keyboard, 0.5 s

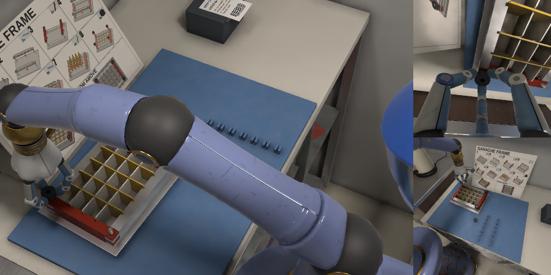R -329 1030 704, 0 100 -1, 67 0 -75, 24, tips 0 -19 146, 16 10 146, -18 10 146. Base. Camera 1912, -1 78 63, 100 2 0

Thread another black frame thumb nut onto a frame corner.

> d1 f4 x15
